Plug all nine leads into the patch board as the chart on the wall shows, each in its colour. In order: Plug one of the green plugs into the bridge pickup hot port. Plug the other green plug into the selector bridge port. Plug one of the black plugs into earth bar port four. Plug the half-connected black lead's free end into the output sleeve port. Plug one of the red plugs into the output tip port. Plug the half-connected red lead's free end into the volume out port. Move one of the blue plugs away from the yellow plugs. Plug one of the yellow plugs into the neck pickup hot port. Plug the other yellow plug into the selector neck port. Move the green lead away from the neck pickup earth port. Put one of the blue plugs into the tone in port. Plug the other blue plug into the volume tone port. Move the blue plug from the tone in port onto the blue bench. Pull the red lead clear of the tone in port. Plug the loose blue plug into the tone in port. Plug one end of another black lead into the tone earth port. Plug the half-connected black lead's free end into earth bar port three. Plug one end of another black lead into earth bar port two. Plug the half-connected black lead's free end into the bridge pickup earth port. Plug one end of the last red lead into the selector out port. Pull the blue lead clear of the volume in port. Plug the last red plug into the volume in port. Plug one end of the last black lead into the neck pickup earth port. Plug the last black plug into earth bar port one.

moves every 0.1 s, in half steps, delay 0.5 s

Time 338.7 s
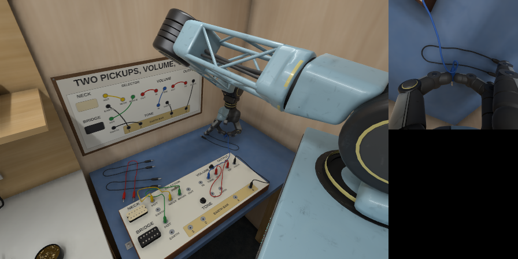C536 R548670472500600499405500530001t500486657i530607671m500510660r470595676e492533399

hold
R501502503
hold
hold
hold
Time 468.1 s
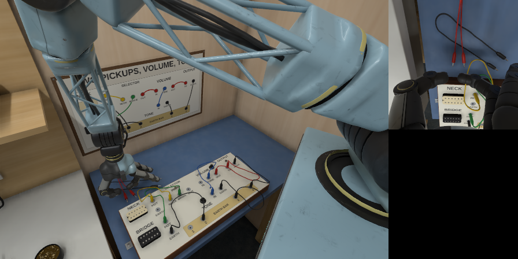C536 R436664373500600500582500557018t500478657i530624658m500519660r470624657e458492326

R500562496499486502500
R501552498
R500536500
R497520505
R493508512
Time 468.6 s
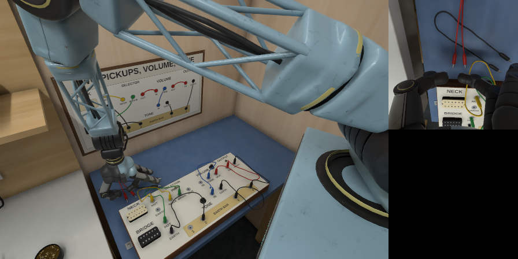C536 R436670373501600500580500560018t500478657i530624658m500519660r470624657e457497329

R484502530m500501500
R475502544500500500500
R476500542
R486500527
R496500510
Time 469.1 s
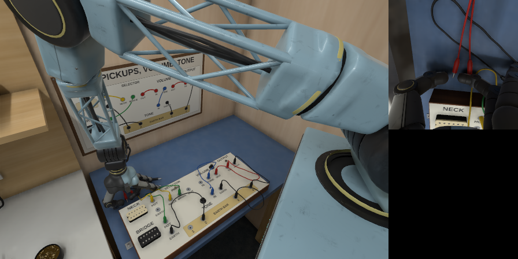C536 R436680373500600500577500564018t500478657i530624658m500519660r470625657e456504333

R502500497
R504502493
R502504497
hold
hold
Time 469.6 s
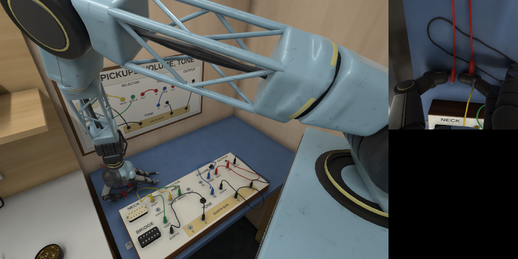C536 R431680382500600500577500564019t500478658i530624658m500520660r470625657e455508334

Rm500500501
Rt500500501
hold
hold
R500502504
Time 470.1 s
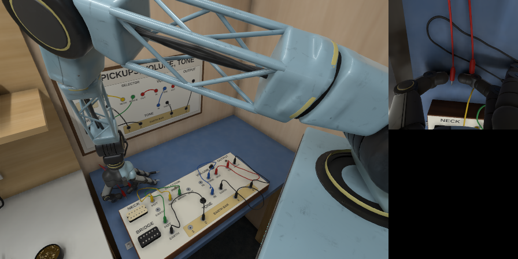C536 R432680381500600500577500564018t500478657i530624658m500520659r470625657e455508334

R501500510
R501502510m500501501
hold
hold
Rt500501500i500501499m500500501
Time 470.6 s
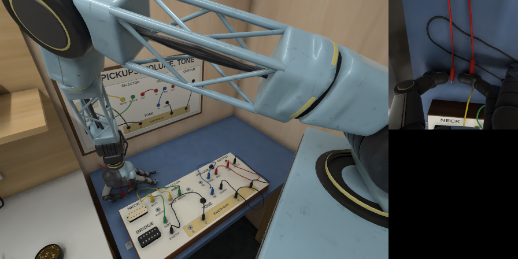C536 R432680381500600500577500564018t500478658i530624658m500520660r470625657e455508335

Rt500505500m500496500
R500504500m500495500
R500504500t500505500m500495500
Rt500504500m500495500
Rm500496500
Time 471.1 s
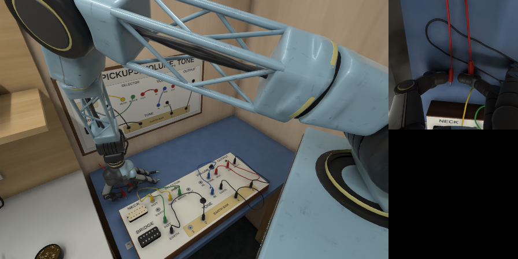C536 R432680382500600500577500564018t500478658i530624658m500519660r470625657e455508335

Rt500499500m500500501
Rt500504497i500500499m500491495r500498502
Rt500511493i500497502m500481488r500493506
Rt500517489i500494505m500473481r500493506
Rt500515491i500492506m500477485r500492506
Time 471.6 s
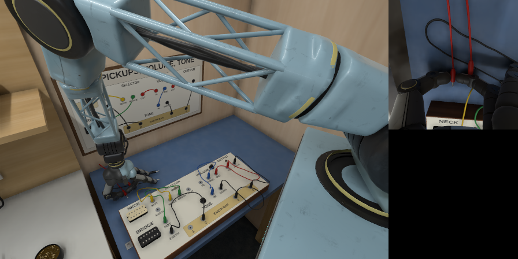C536 R432680382500600500577500564007t500483658i530623659m500514660r470625657e455508335

Rt500515491i500492506m500476484r500492506
R499506497t500515491i500492506r500492506
Rt500517490i500493505m500474482r500492506
R498508496
Ri500494505m500473481r500492505
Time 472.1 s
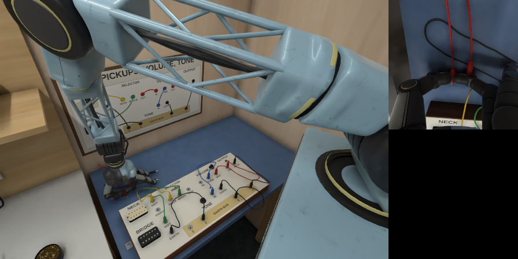C536 R432680382500600501577499563002t500485656i530619662m500511658r470620661e455508334

hold
Ri500494504r500492505
hold
hold
Ri500492505r500492505
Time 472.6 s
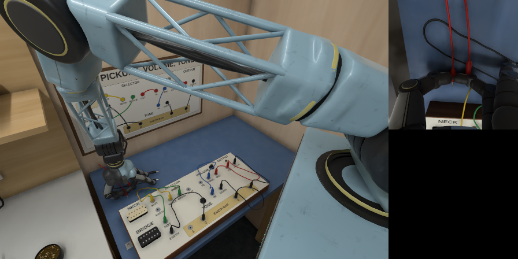C536 R432680383502600502577497563002t500486657i530614666m500511659r470615665e454509332

R498506496
R498502496
R498492496
R499482497i500492505r500492505
R500474500i500492505r500492505
R500466500i500492505r500492505
R498474499i500492504r500492504
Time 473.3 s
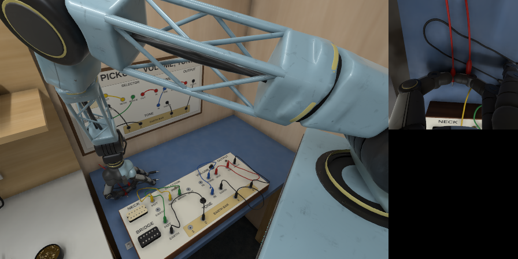C536 R432680383502600502577497563002t500486657i530614666m500511659r470614665e454509331

Rr500491504
R500498500
Ri500496502
hold
hold
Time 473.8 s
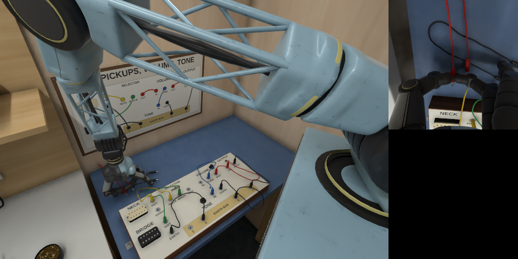C536 R432674382500600500577500564002t500486657i530603673m500511659r470602673e456502333

hold
hold
R493510489
R488520478
R486526473
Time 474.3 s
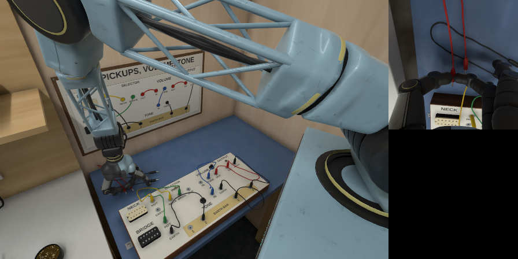C536 R432673382500600500577500564002t500486657i530595676m500511659r470595676e456502333

R490526478
R495522485
R498522492
R500520493t500517489r500495503
hold
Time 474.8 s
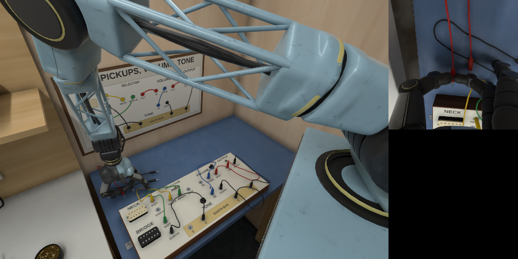C536 R430677379500600500577500564002t500486657i530595676m500511659r470597674e455505331

hold
hold
Rt500515491i500497501m500475483r500496502
R504514498t500506496i500506497m500488492r500507496
Rt500496500i500512493m500503499r500514491
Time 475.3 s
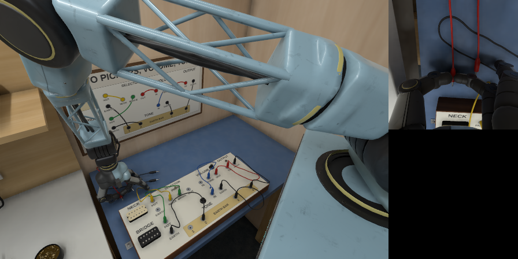C536 R429678378503600502577496564002t500486657i530601674m500511659r470603672e453508326

R506514499t500492501i500521486m500509501r500520487
Rt500492501i500519486m500510501r500517487
Ri500514488r500512490
Ri500505495m500502500r500507493
Rt500499500i500500499r500501500
Ri500499501r500496503
